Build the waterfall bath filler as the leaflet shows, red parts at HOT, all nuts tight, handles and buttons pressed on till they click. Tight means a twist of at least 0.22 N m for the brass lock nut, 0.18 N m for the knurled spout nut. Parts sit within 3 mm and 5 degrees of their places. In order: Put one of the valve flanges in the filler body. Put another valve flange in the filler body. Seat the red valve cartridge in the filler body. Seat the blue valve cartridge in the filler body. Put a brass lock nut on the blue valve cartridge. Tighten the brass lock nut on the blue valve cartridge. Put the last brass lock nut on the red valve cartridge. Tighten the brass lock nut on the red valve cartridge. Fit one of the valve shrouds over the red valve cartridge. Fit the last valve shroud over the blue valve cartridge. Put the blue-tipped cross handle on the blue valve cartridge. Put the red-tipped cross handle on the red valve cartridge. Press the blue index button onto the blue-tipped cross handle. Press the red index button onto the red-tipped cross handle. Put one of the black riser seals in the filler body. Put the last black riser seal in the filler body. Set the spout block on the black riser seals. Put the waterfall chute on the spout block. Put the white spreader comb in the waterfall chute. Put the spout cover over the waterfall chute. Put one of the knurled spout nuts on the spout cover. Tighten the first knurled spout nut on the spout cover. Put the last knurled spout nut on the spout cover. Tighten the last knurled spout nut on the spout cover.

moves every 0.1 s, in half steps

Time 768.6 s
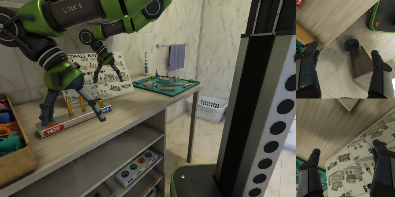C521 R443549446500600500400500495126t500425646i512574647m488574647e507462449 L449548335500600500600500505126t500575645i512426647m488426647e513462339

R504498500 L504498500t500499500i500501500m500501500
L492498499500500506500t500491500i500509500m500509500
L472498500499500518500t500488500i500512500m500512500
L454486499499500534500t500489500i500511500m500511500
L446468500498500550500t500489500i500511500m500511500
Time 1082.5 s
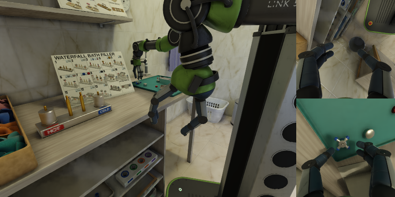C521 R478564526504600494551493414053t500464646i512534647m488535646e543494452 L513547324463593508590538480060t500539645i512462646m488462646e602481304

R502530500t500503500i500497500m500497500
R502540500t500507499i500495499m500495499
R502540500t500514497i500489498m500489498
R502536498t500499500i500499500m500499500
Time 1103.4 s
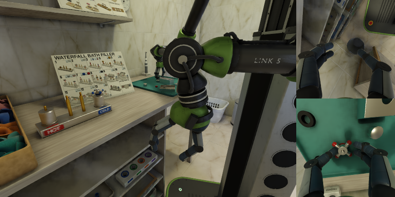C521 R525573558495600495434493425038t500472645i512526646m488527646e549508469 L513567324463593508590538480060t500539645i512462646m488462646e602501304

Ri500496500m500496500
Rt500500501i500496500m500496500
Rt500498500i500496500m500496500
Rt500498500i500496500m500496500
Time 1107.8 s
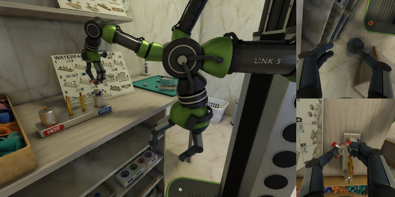C521 R436542420507600496583492445028t500475645i512519646m488520646e529512420 L513567323463593508590538480060t500539645i512462646m488462646e602501304

R412478363500450502500
R412478363500450502500
R412478363498452502500
R412480365498452502500
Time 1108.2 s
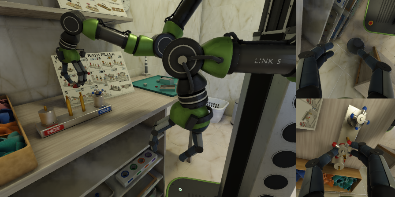C521 R420539395508600499596492473028t500475645i512519646m488520646e516505412 L513567323463593508590538480060t500539645i512462646m488462646e602501304

R414484367498452502500
R415492371498454502500
R426508388498460502500
R442528411498468502500
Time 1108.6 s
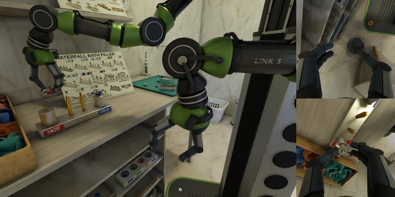C521 R407539375508600500600492498028t500475645i512519646m488520646e503492403 L513567323463593509590538480060t500539645i512462646m488462646e602501304

R464540443500478502500
R482540471
R493532489
R498520500
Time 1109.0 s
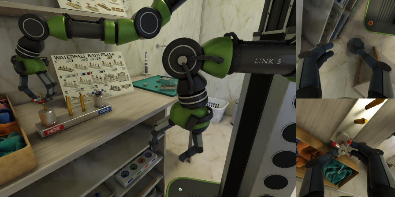C521 R404545369508600501600492505028t500475645i512519646m488520646e499485399 L513567323463593509590538480060t500539645i512462646m488462646e602501304

hold
hold
hold
hold
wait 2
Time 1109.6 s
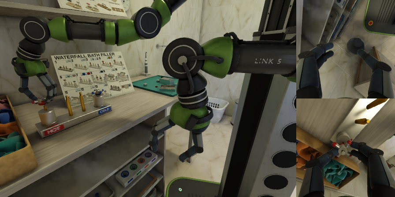C521 R404546369507600501600493505028t500475645i512519646m488520646e499485399 L513567323463593509591538480060t500539645i512462646m488462646e602501304

hold
R504498502
R506498504t500514496i500486495m500486495
hold
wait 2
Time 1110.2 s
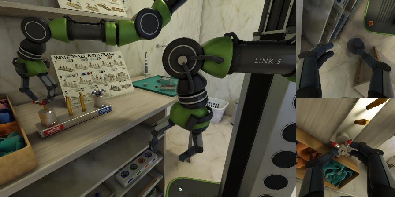C521 R404546369507600501600493505028t500475645i512519646m488520646e499486399 L513567323463593509590538480060t500539645i512462646m488462646e602501304

hold
Rt500520493i500482493m500482493
R504500502498502500500t500525490i500479491m500478491
R506504502t500526490i500478491
R506508502m500478491
R506512502
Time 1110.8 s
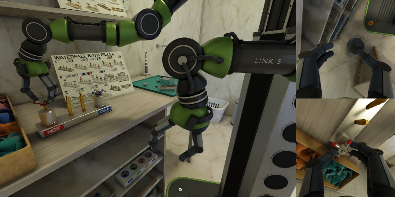C521 R404547369508600500600492504026t500475644i512519646m488519646e499486399 L513567323463593509590538480060t500539645i512462646m488462646e602501304

R504512502
R504514502
R502514500
R502516502
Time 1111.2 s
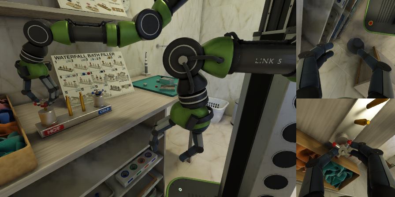C521 R405549369508600500600493504026t500476644i512519646m488520646e499486399 L513567323463593509590538480060t500539645i512462646m488462646e602501304

R502520502
R500490502
hold
hold
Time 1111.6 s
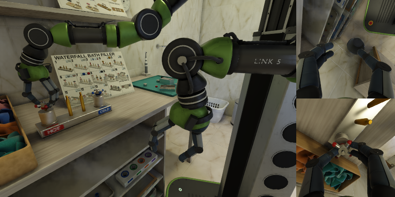C521 R405550369508600500600492504026t500476644i512519646m488520646e499486399 L513567323464593509591537480060t500539645i512462646m488462646e602501304

hold
hold
hold
R502494504
R502490504
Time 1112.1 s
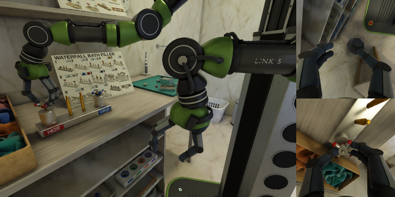C521 R405549369508600500600492504026t500476644i512519646m488520646e499486399 L513567323463593509590538480060t500539645i512462646m488462646e602501304

R500488502
R498490500502498500500
R498494500
R500504500502498498500
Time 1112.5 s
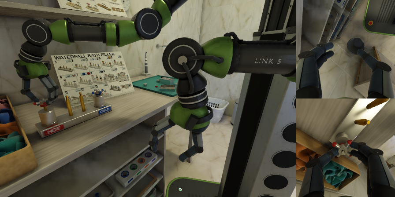C521 R404548369508600500600492504026t500476644i512519646m488520646e499485399 L513567323463593509590538480060t500539645i512462646m488462646e602501304

R502510500
R504514500
R504518500
R504522500
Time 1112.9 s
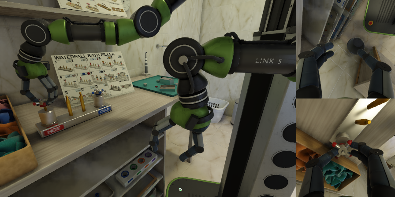C521 R404548369508600501600492505026t500476644i512519646m488520646e498484399 L514567323463593509590538480060t500539645i512462646m488462646e602501304

R502498502500500500500
Rm500476490
hold
hold
